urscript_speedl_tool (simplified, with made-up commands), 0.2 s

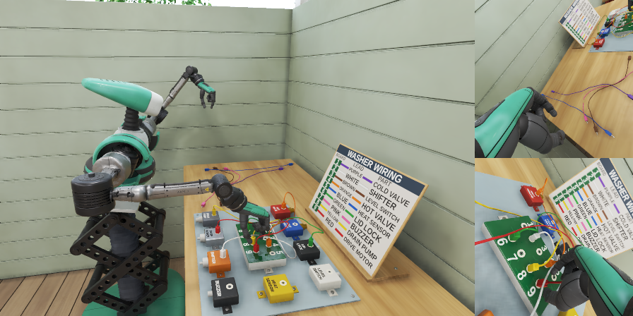R 57 509 736, 11 98 -17, 85 0 53, 15, tips 15 25 124, 15 68 126, 6 44 74, -10 40 66, -21 39 60. L -169 214 1589, 0 100 -1, -93 0 36, 16, tips 15 -25 124, 16 -68 125, 7 -43 74, -10 -40 65, -21 -39 60. Base. Camera 594, 0 32 95, 100 0 0

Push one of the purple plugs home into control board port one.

right: speedl(in_tool([0.000, 0.001, -0.070, 0.00, 0.00, 0.00]), a=5)
right: rq_move(214)
right: set_thumb([0.000, 0.000, 0.000])
right: set_index([0.000, 0.000, 0.000])
right: set_middle([0.000, 0.000, 0.000])
right: set_ring([0.000, 0.000, 0.000])
right: set_little([0.000, 0.000, 0.000])
left: speedl(in_tool([0.000, 0.000, 0.000, 0.00, 0.00, 0.00]), a=5)
left: rq_move(214)
left: set_thumb([0.000, 0.000, 0.000])
left: set_index([0.000, 0.000, 0.000])
left: set_middle([0.000, 0.000, 0.000])
left: set_ring([0.000, 0.000, 0.000])
left: set_little([0.000, 0.000, 0.000])
set_base([0.000, 0.000, 0.00])
